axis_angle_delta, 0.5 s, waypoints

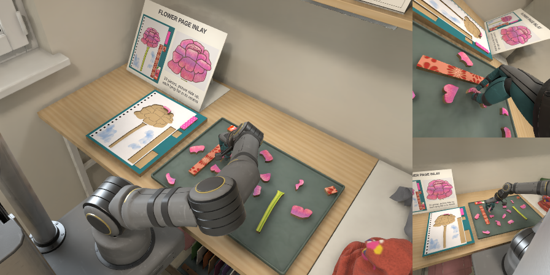R 462 -7 37, 2 3 -100, 53 85 4, 3, tips 13 28 104, 14 49 106, 5 37 59. Base. Camera -141 -419 845, 55 44 -71, 64 -77 1

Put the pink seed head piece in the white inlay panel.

position: 2.5 20.8 1.5; rotation: -0.01 0.00 -1.00 28.0; gripper: 0.0; thumb: 0.1 0.5 -0.1; index: 0.0 -0.4 -0.1; middle: 0.0 0.0 0.0
base: 0.0 0.0 0.0
